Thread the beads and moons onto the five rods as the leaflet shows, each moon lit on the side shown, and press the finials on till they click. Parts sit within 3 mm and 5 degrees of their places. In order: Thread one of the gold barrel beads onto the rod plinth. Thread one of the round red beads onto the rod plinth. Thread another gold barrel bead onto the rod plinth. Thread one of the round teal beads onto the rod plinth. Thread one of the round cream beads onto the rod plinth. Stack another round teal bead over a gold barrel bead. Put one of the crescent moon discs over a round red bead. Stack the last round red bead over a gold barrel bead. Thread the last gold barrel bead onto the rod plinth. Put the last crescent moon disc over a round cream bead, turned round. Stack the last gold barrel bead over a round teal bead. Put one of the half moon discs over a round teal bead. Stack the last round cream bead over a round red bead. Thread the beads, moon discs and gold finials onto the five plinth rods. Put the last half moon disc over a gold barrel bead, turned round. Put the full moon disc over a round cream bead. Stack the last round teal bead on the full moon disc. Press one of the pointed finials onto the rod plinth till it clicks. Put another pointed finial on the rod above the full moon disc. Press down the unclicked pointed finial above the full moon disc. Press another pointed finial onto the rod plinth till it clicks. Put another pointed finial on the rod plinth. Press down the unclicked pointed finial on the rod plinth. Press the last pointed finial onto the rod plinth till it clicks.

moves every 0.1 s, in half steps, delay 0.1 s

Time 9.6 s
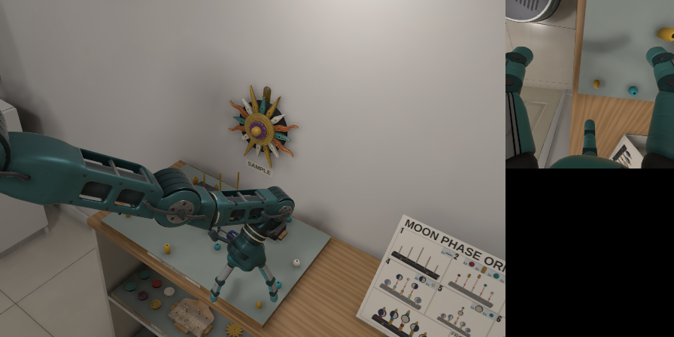C536 R510712424500600500583500556148t500416653i573542653m427542653e472630404

hold
R500504500500494500500t500506500i495497500m505497500
R498512502502484498500t500512500i490494500m510494500
R496522502502468496500t500511500i490494500m510494500
R492530502502452494500t500509500i491495500m509495500
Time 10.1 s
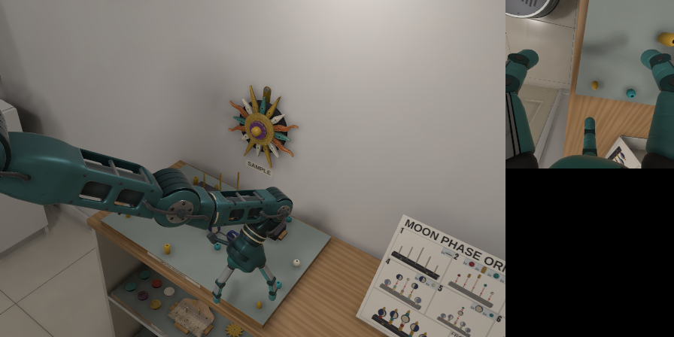C536 R510715424501600501575498566130t500427653i564537653m436537653e470631405

R486530503502442492500t500506500i491495500m509495500
R480528503500436494500t500505500i491495500m509495500
R474522501498434496500t500505500i491495500m509495500
R470514498498434496500t500507500i491495500m509495500
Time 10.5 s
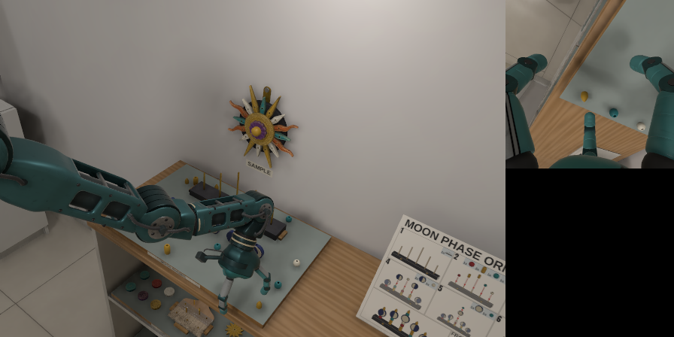C536 R506721425504600503538496592110t500434653i553531653m447531653e459643403

R460506496496434498500t500508500i491495500m509495500
R452496493496434502500t500508500i490494500m510494500
R443488489496434504500t500508500i490494500m510494500
R435480487494434504500t500508500i490494500m510494500
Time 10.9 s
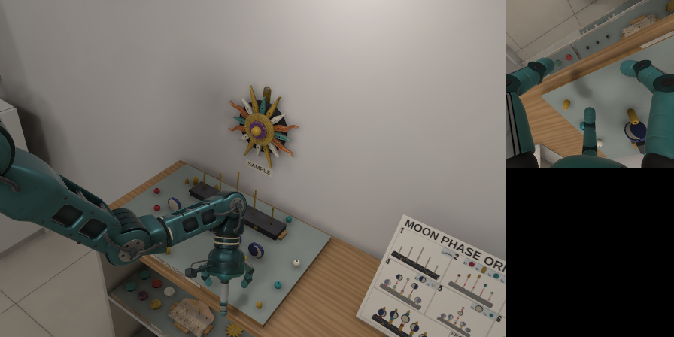C536 R496720423502600502490498599086t500444653i542524653m458524653e443656397

R427474484494432504500t500508500i490494500m510494500
R423470482496432504500t500509500i489494500m511494500
R419468478498434504500t500512500i489494500m511494500
R415468475500434502500t500512500i489493500m511493500
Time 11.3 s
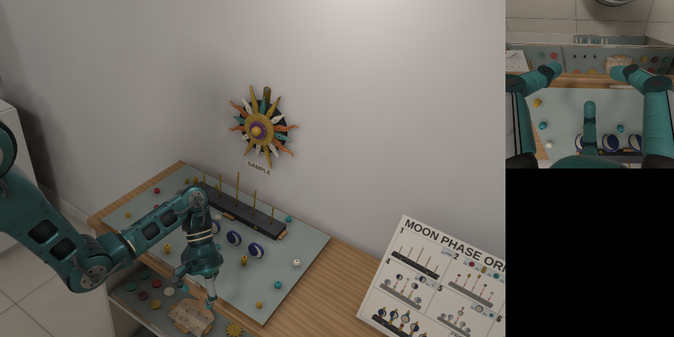C536 R482715420500600499449500586063t500453653i531518653m469518653e430662390

R415474477500436502500t500513500i489494500m511494500
R421478478502438500500t500513499i494497499m506497499
R435486481502448500500t500513499i496497499m504497499
R455494486502464500500t500503499i495497498m505497498
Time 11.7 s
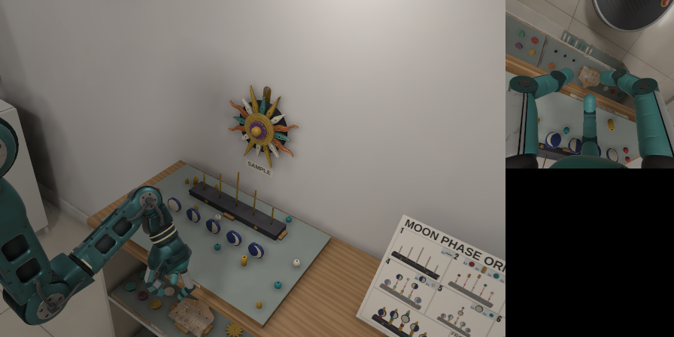C536 R464709414500600499413501550034t500472652i520512652m480512652e411667371

R474498495502480500500t500509496i485491493m515491493
R490500499502492500500t500504500i500500501m500500501
Rt500502501
Rt500500502i507504503m493504503
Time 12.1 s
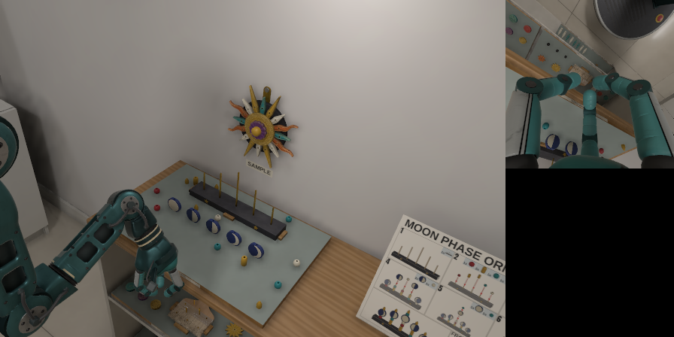C536 R460709413501600500409500542023t500477651i516509652m484509652e408667367

Rt500500501i503502501m497502501
Rt500501500 B503500504
Rt500501500 B509500516
B518501532
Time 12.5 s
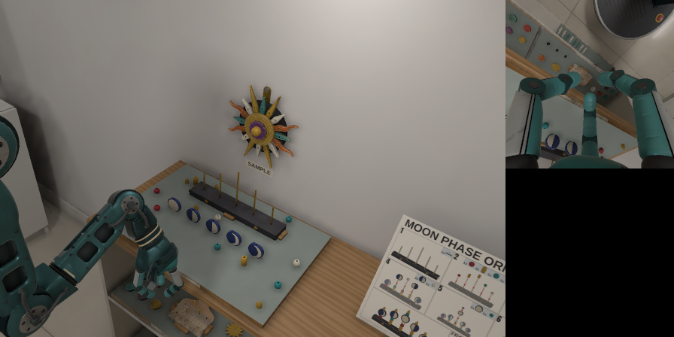C536 R460708415501600501409500540027t500478652i519511652m481511652e409667369

B527501548
B534502558
B538502566
R500502504 B541503571
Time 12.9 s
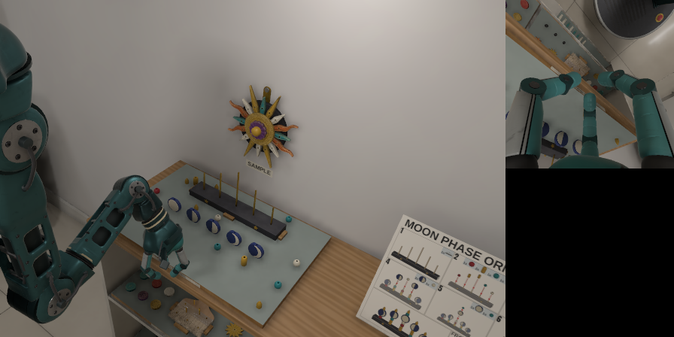C536 R461709434500600501403500525027t500478652i519511652m481511652e418667379

B542503572
B539503568
B535502559
B529501548
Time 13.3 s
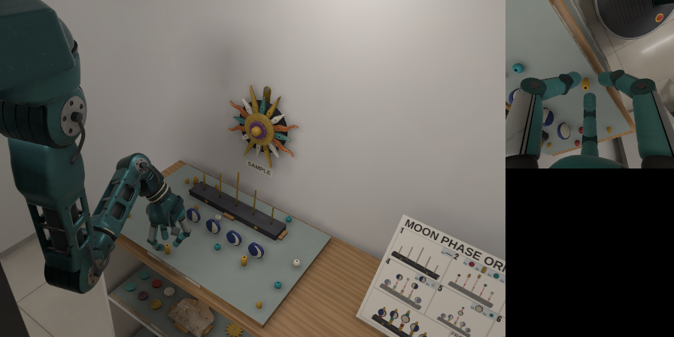C536 R457709455500600500400500507027t500478652i519511652m481511652e424667391

B521501535
R500498496 B512501522
hold
hold
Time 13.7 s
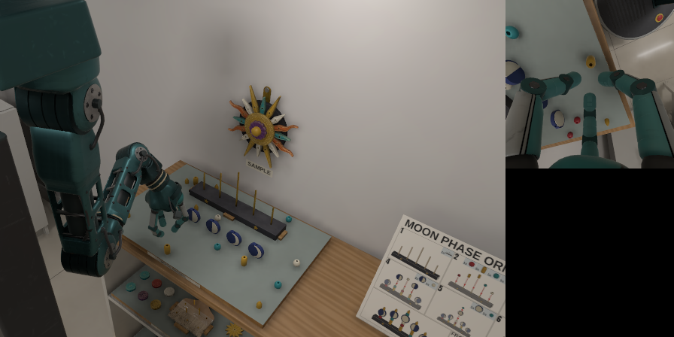C536 R455709465500600500400500498027t500478652i519511652m481511652e428667401

hold
hold
hold
hold
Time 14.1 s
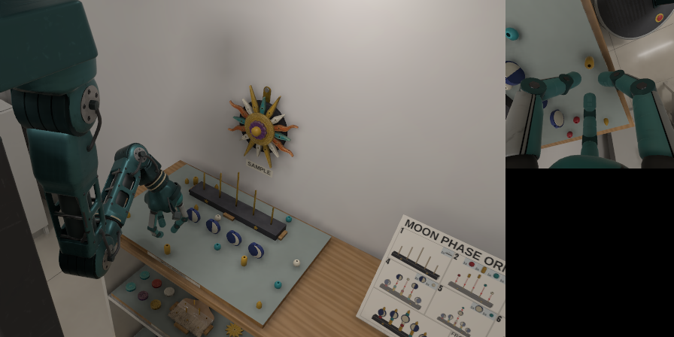C536 R455709465500600501400500498027t500478652i519511652m481511652e428667401

hold
hold
R500520496 B500500500
R502542496
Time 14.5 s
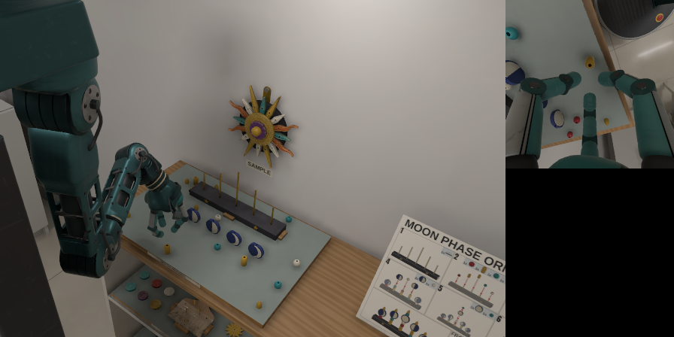C536 R455710465500600501400500498027t500478652i519511652m481511652e428667400

R502550496
R500546498
R500530498
hold
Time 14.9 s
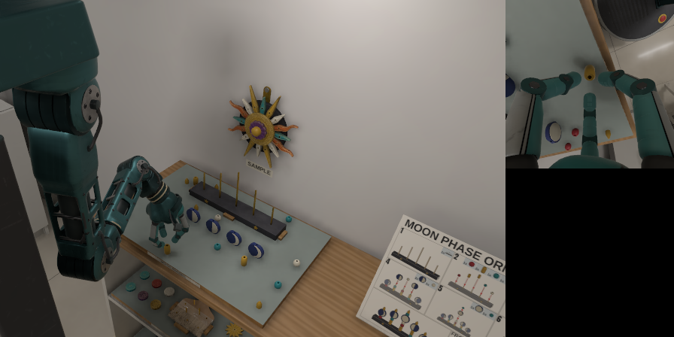C536 R455719464500600500400500498027t500478652i519511652m481511652e428667398

hold
hold
R500508500498502500500
R500518502
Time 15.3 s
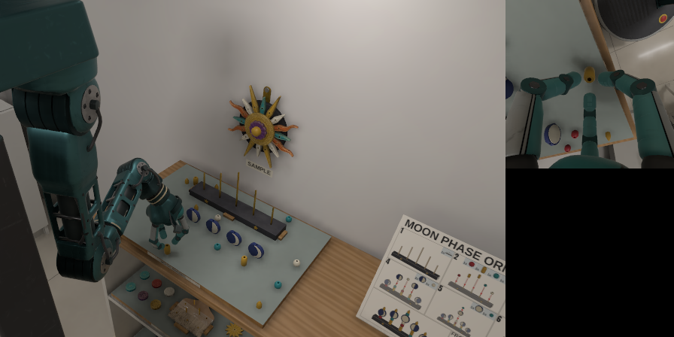C536 R455720464500600500400500498027t500478652i519511652m481511652e428667398

R500524502
R500526500t500502500i498499500m502499500
R500522500t500504500i496497500m504497500
R500514500t500504500
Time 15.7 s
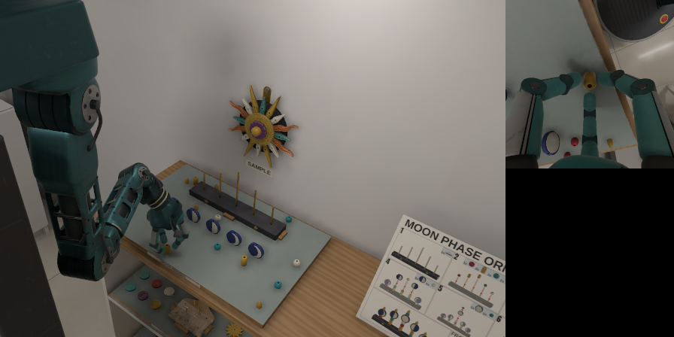C536 R455725464500600499400500499023t500480652i517510653m483510653e428667399

R500506500t500504500i495497500m505497500
Rt500504500i495497500m505497500
Rt500504500
Rt500502499i496498498m504498498
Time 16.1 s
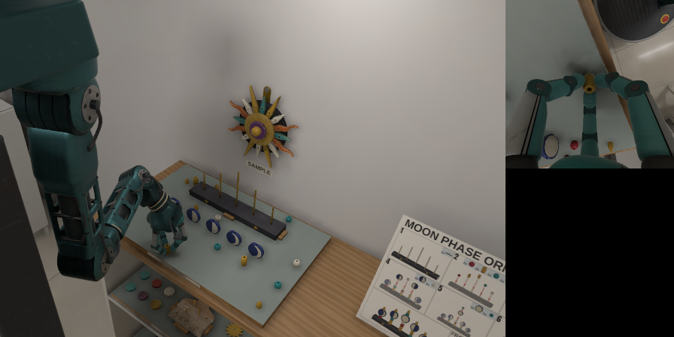C536 R455726464500600500400500499014t500484653i513508653m487508653e428667399

R500498500t500506497i490494494m510494494
R502480502t500511494i485492490m515492490
R504458508
R513436523t500512494i486492491m514492491
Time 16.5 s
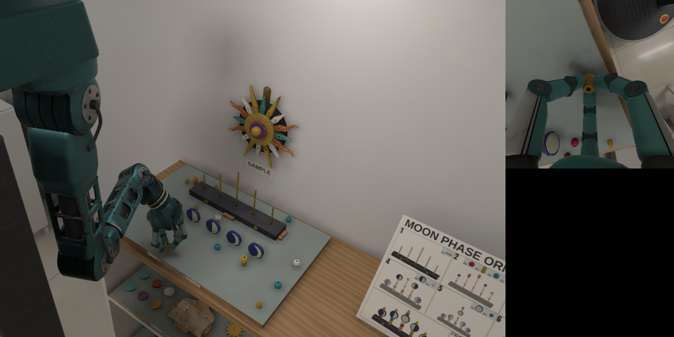C536 R455723464500600500400500499012t500484652i512507652m488507652e428667399

R524422541
R531418556
R535422562
R537424564
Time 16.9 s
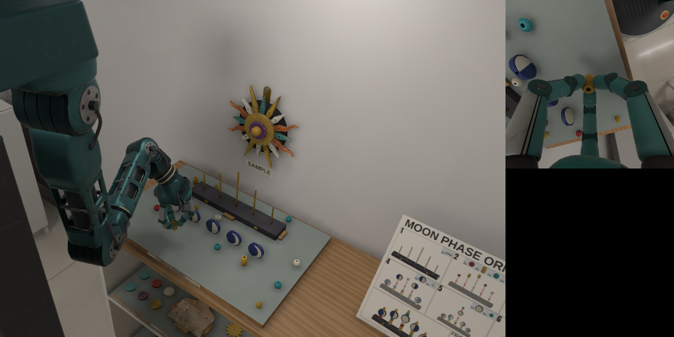C536 R461705475500600500400500499011t500484652i511507652m489507651e431667413

R539428566
R539428566
R539428566
R539428566
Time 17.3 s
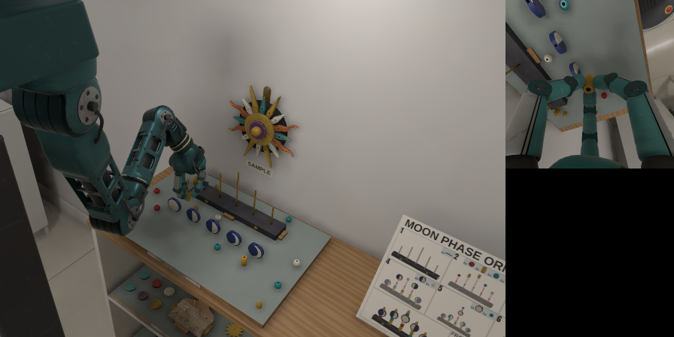C536 R470689489500600500400500499011t500484652i511507652m489507651e437662433

R539430566
R537428566
R537428566
R539428566i487491492m513491492
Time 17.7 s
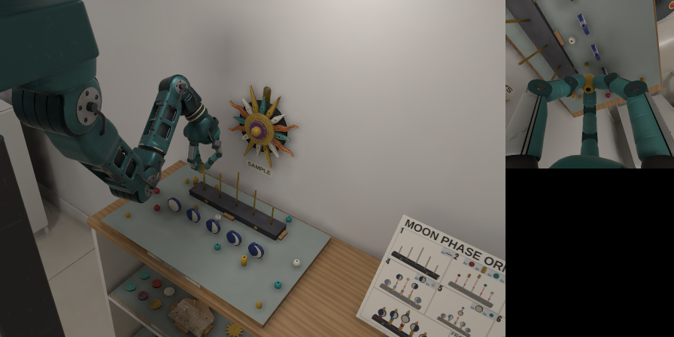C536 R478674504500600499400500499011t500484652i511507652m489507651e443652450

R539428566
R539430566502500500500t500512493i487491492m513491492
R537434564i487491492m513491492
R531448554i487491492m513491492
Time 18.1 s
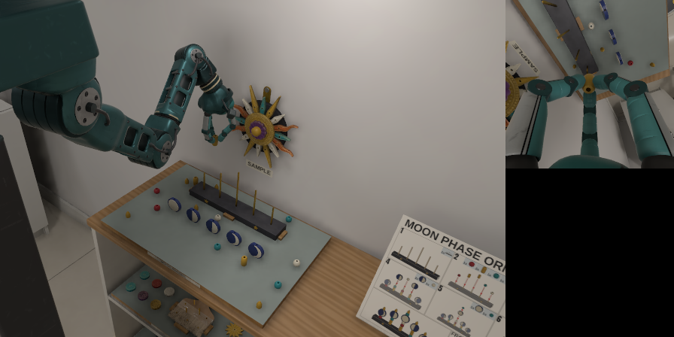C536 R486659518500600499400500499011t500485651i511507652m489507651e450637465

R522464539t500512494i487491492m512491492
R511482521i487491492m512491492
Ri488491492m512491492
Ri488491492m512491492
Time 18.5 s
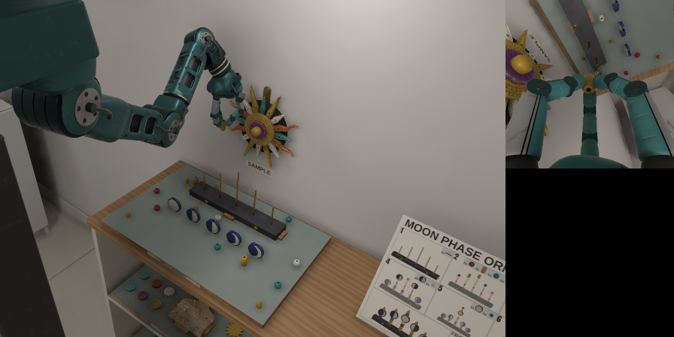C536 R489654523500600500400500499011t500485651i511507652m489507651e452630470

Ri488491492m512491492
Ri488491492m512491492
R500508500i488490492m512491492e500508500
R500520500i488490492m512491492e500520500
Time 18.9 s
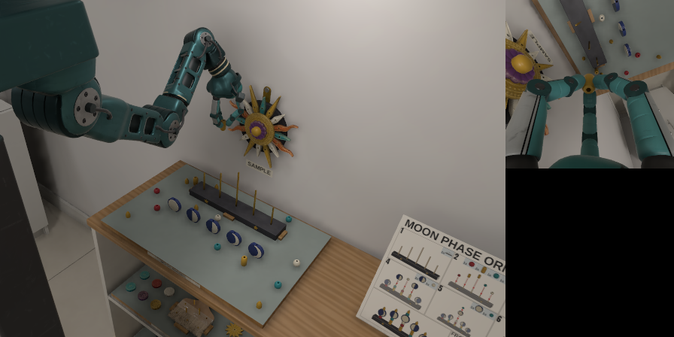C536 R489655523500600500400500499011t500485651i512507651m489507651e452631469

R500532500i488490492m512491492e500532500
R500542500i488490492m512490492e500540500
R500552500i488490492m512490492e498546498
R500552500i488490492m512490492e498546496
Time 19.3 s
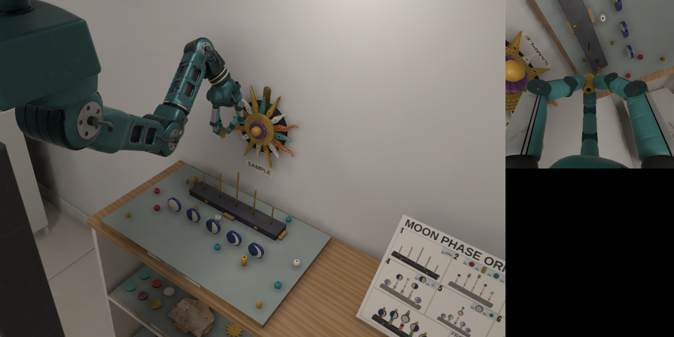C536 R489664523500600500400500499011t500485651i512507651m489507651e452639469

R500542500i488490492m512490492e500542500
R500540500i488490492m512490492e500542500
R500542500i488490492m512490492e500542500
R500540500i488490492m512490492e500540500
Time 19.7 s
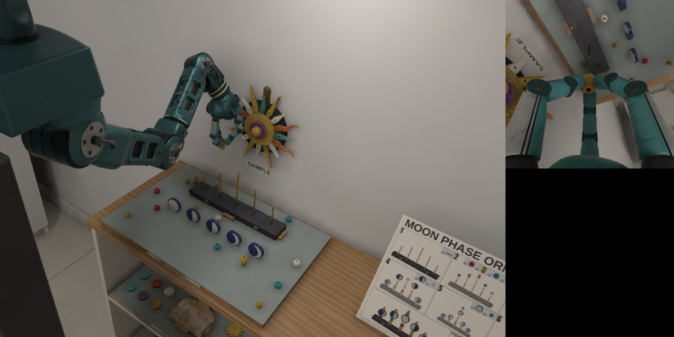C536 R489672523500600500400500499011t500485651i512507651m489507651e452646469

R500538500i488490492m512490492e500540500
R500540500i488490492m512490492e500542500
R500542500i488490492m512490492e500544500
R500544500i488490493m511490493e500544500
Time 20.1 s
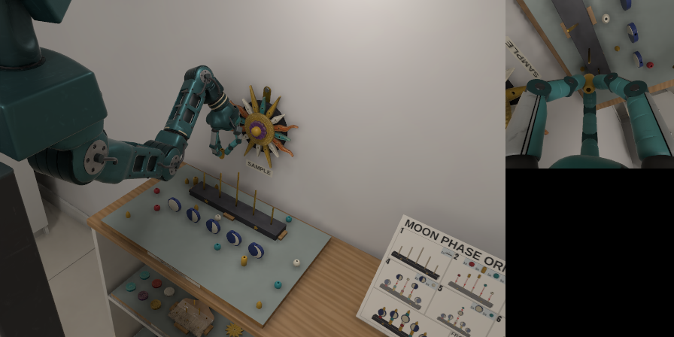C536 R489682523500600500400500499011t500485651i512507651m489507651e452657469

R500542500i488490493m511490493e500542500
R500538500i488489492m511490492e500540500
R500530500i488489492m511490492e502536502
R500518500i488489492m511490493e502526504
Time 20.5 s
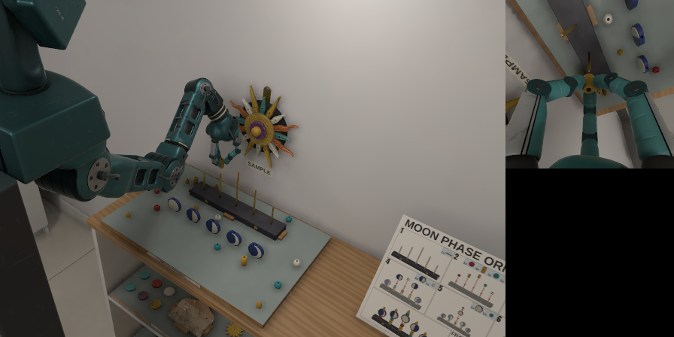C536 R489690523500600500400500499011t500485651i512507652m488507651e452666469

Ri488489492m511490493
Ri488489492m511490493
Ri488489492m511489493
Rt500513494i488489492m511489493
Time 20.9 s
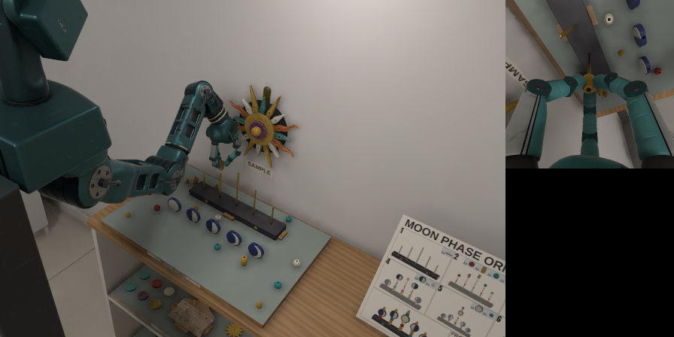C536 R489691523500600500400500499012t500485651i512507652m488507652e452667470

Ri488489492m511489493
R500502500i488489492m511489493
R500506498i488489492m511489493
R500510498i488489492m511489492
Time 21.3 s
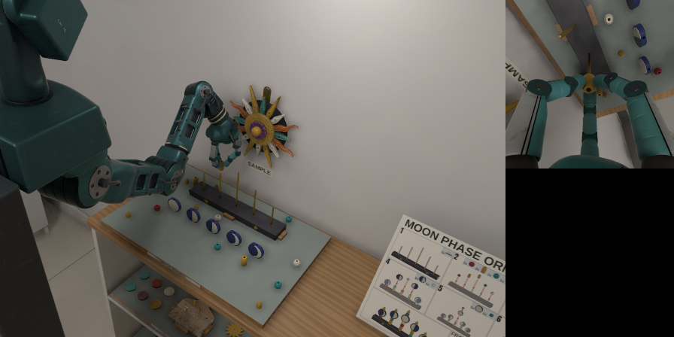C536 R489691523500600500400500499012t500485651i512507652m488507652e452667470

R500512498i488489492m511489492
R500514500i489489492m511489492
R500514500i489489492m511489492
R500512500t500513493i489489492m511489492
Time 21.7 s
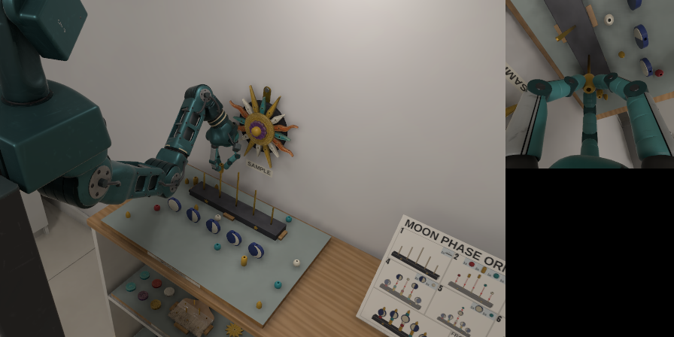C536 R489694523500600500400500499011t500485652i512507652m488507652e452669469

R500512500i489489492m511489492
R500508500i489489492m511489493
Ri489489492m511489493
Ri489489492m511489493
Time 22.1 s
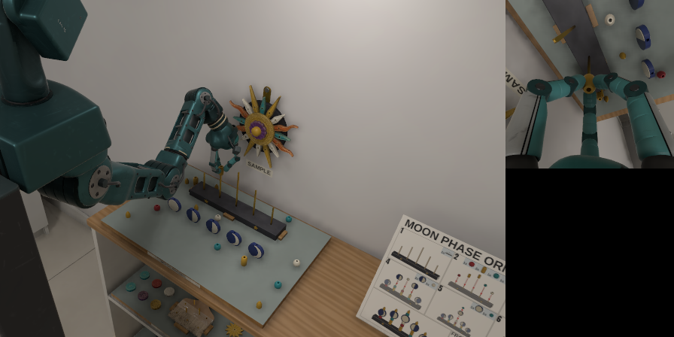C536 R489696523500600500400500499011t500485651i512507652m488507652e452670468

Ri489489492m511489492
Ri489489492m511489492
R500518500i489489492m511489492
R500542500i489489492m511489492
R500566500i489489492m511489492
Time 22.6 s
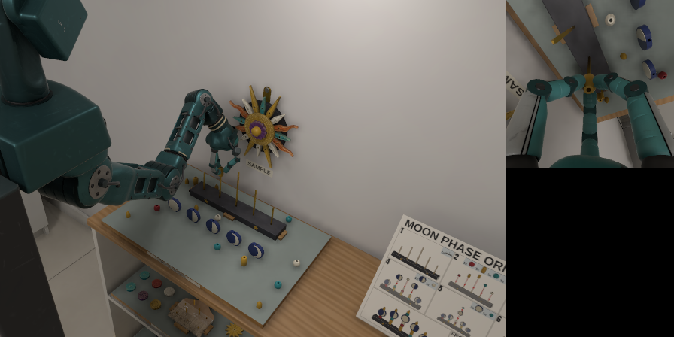C536 R489700523500600500400500499011t500485651i512507652m488507652e451671467

R500580500i489489492m511489492
R500582500i489489492m511489492
R500574498t500511494i490490493m510491493
R500552498t500505497i495495497m504495497
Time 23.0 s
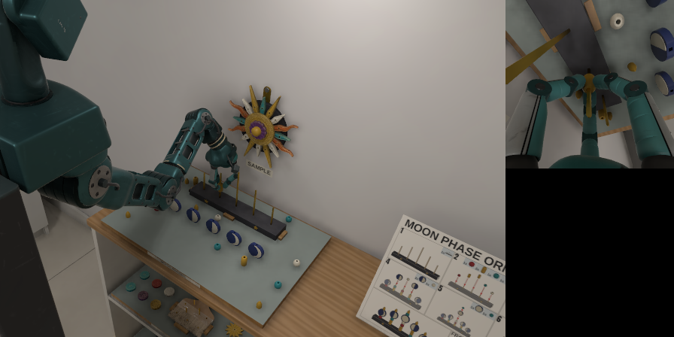C536 R489717523500600500400500499011t500485651i512507652m488507652e450676463

R500526500t500499500i501500500m500500501
Rm499500500
R500502500t500499500i501501500m499501500
Rt500498500i502501500m498501499
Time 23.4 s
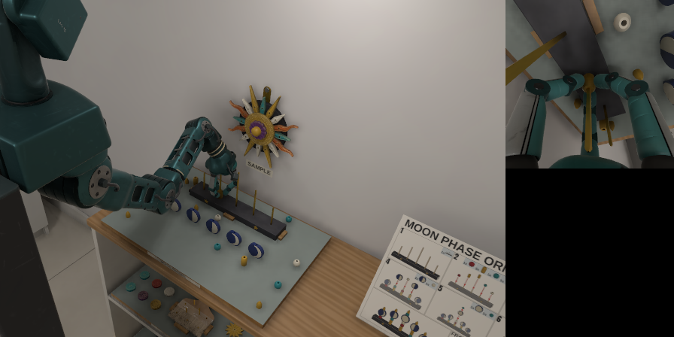C536 R489720523500600500400500499016t500482652i513508652m486508652e450677462

Rt500497500i503502500m497502500
Rt500497500
Rt500499500
R500486500t500497500i504502500m496502500
R498468502i504502500m496502500
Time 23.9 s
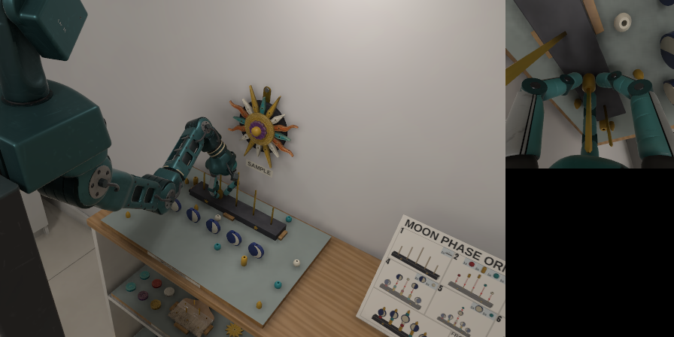C536 R489720523500600500400500499022t500480652i516509652m484509652e450677462

R487450521500498500500
R470442542500496500500t500499501
R449444551
R431456548
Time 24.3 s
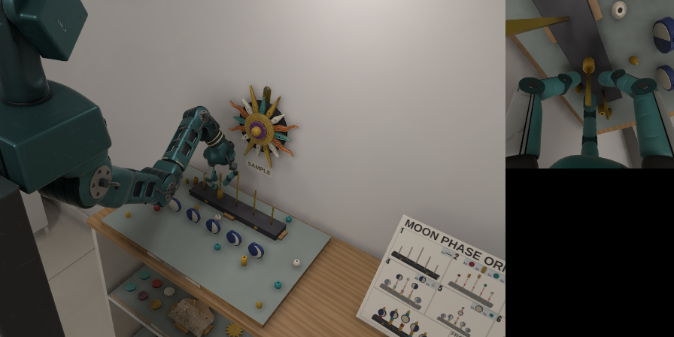C536 R485709529500600500400500497029t500477652i520511652m480511652e448670469

R418472534
R409486515
R404500499
R404512491500502500500
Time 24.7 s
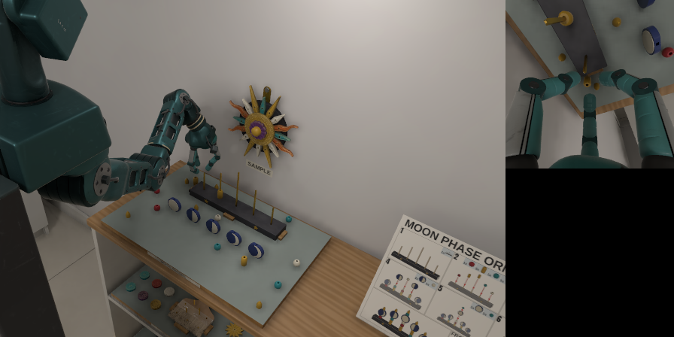C536 R466704535500600500400500497029t500477653i520511652m480511652e438669472

R407526485
R409534483
R415542487
R420548494
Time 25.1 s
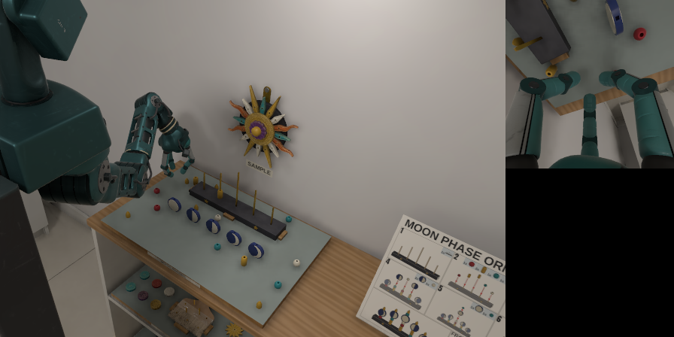C536 R446710532501600500400501498029t500477653i520511652m480511652e427674468

R440548497
R464544500
R484528503
R496512502
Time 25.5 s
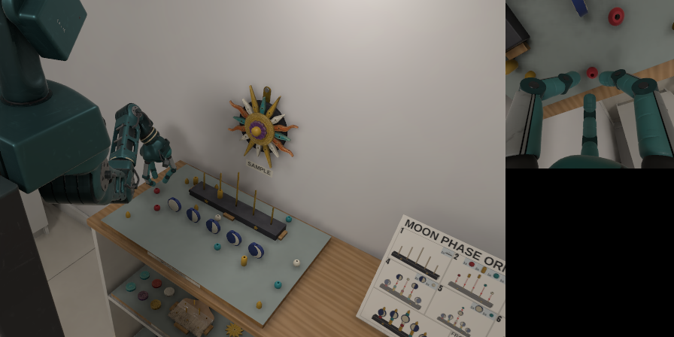C536 R436719531500600500400500498029t500477653i520511652m480511652e423676467

hold
hold
R500510500500502500500
R498524500
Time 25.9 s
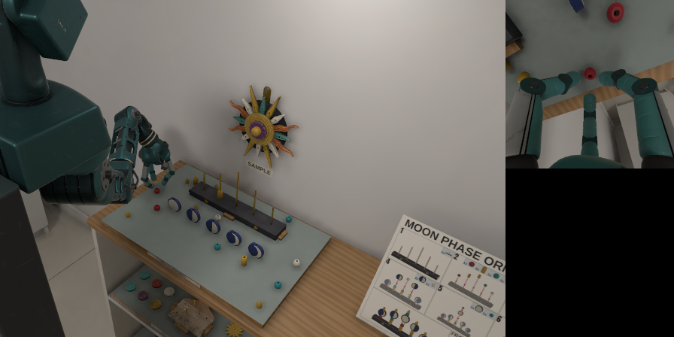C536 R435720531500600500400500498029t500477653i520511652m480511652e423676466

R498534502
R500536500t500503500i498499500m502499500
R500528500t500505500i496498500m504498500
R500516500t500505500
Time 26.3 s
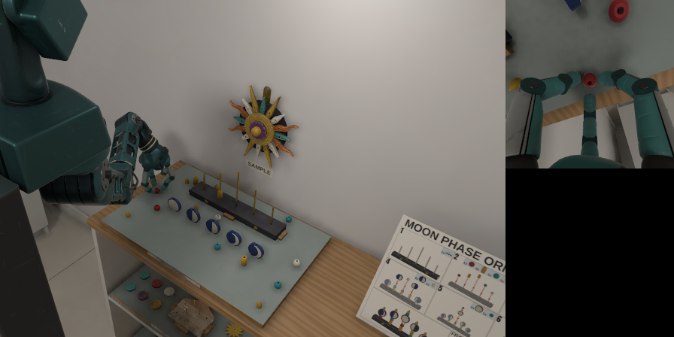C536 R435727532500600500400500498029t500478653i520511652m480511652e423677466

R500506500t500505500i496498500m504498500
Rt500504500i496498500m504498500
Rt500503500i496498500m504498500
Rt500505497i495497497m505497497
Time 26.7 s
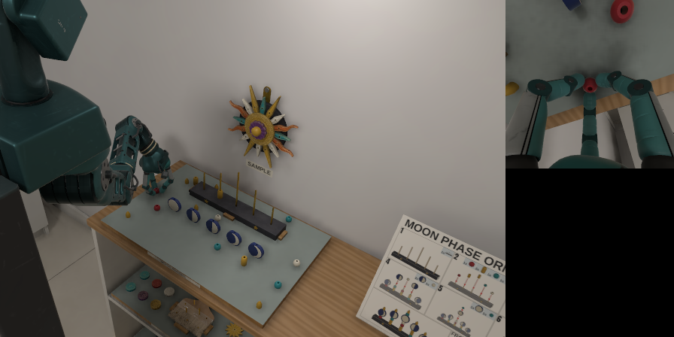C536 R435729532500600500400500499018t500484653i515509653m485509653e423677466

R500498500t500509495i489494494m511494494
R504484500t500511494i487493492m513493492
R514466501i487492492m513492492
R538452502t500511495i486492492m514492492
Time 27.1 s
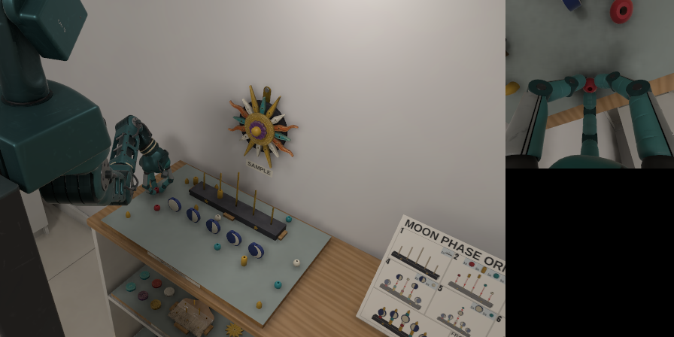C536 R435727532500600500400500498014t500485652i514508651m486508652e423677466

R562446501t500512494
R576444502
R582446502
R582448502
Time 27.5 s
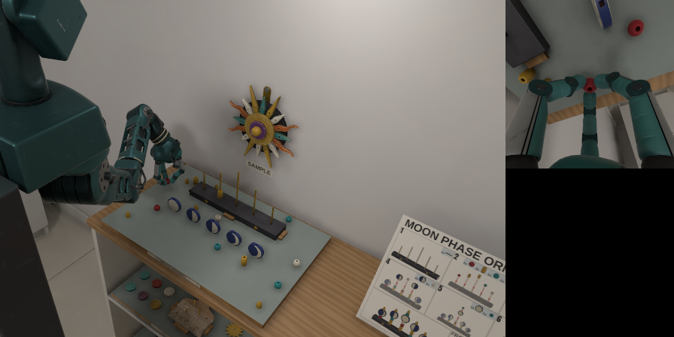C536 R449715532500600500400500499014t500485652i514508651m487508651e431674468

R582450502500500500500
R584452502
R582460502
R566472501
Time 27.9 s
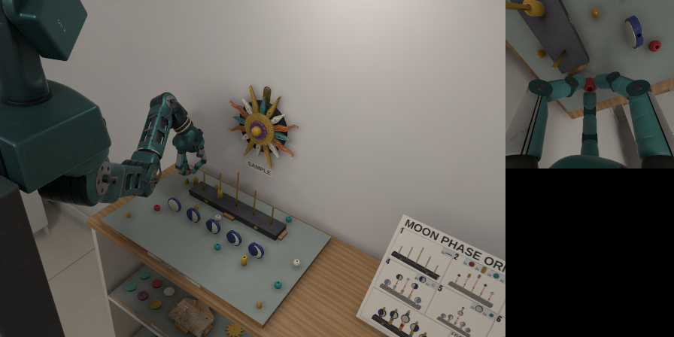C536 R466705533500600500400500499014t500485652i514508651m487508651e440669471

R548484501
R524494499
hold
hold
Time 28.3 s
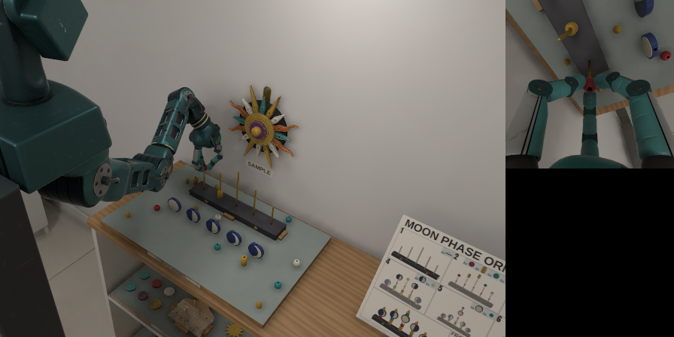C536 R475702533500600500400500499014t500485652i514508651m487508651e444667472

hold
hold
R500504502
R500508502
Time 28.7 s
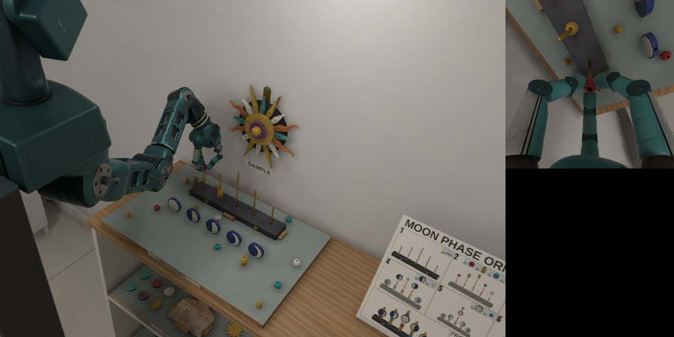C536 R475702533500600500400500499014t500485652i514508651m487508651e444667472

R500510502
R500512502
R500512500
R500512500
